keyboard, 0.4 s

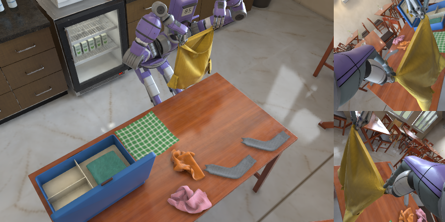R 109 1011 1338, 8 100 -2, 97 -8 -23, 0, tips 12 44 124, 21 49 125, 1 50 126, -12 47 121. L 313 1009 1493, 0 100 -9, 4 9 100, 0, tips 15 -42 125, 23 -53 127, 5 -46 124, -12 -47 121. Base. Camera 1486, 3 77 64, 100 -3 0

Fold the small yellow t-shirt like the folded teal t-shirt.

R> a36 f6 w43 q10 j3 L> a36 f6 w43 i3 e10 l1
